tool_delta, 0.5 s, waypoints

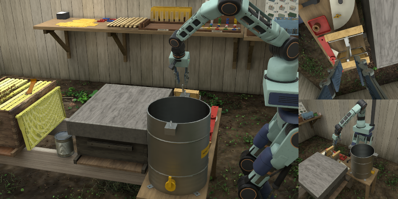R 166 652 1745, 14 91 39, -95 1 32, 32. Base. Camera 1000, -1 40 92, 100 2 0

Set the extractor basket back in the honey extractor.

R500499565499499499500 B500500500
